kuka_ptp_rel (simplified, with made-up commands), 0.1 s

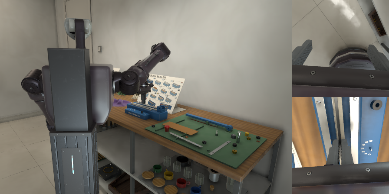R joints -48 142 33 90 -62 30 -88, 539 -324 854, 2 -1 -100, -67 74 -3, 4. L joints 23 -5 7 78 -37 -103 32, 554 185 648, 0 0 -100, 0 -100 0, 110. Torso joints 578. Base. Camera -885 -244 1237, 97 -7 -23, -6 -100 2

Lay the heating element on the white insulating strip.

R: PTP_REL {A1 -0.39, A2 0.02, A3 -0.03, A4 -0.05, A5 0.35, A6 -0.24, A7 0.14}
R: GRIP(4.0)
